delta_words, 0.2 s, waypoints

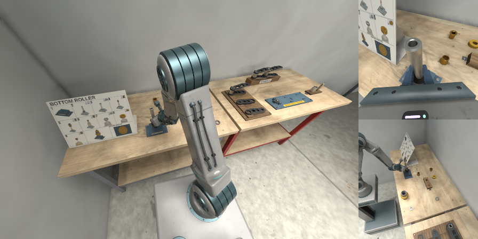R -166 584 517, -58 65 49, 64 0 77, 21. Base. Camera 699, 0 75 66, 100 0 0

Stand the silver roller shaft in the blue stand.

R left 1 down 4 away 2 tipaway 0 close 21 B500500500
